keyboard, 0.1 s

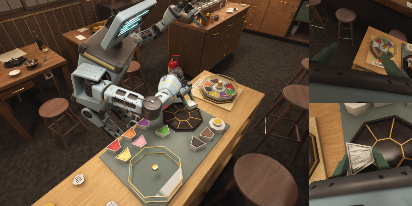R 197 778 824, 44 81 -39, -66 0 -75, 57. L 339 475 1360, 70 57 -42, -51 -1 -86, 110. Base. Camera 855, -3 68 73, 100 4 0

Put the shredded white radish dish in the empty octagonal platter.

R> x10
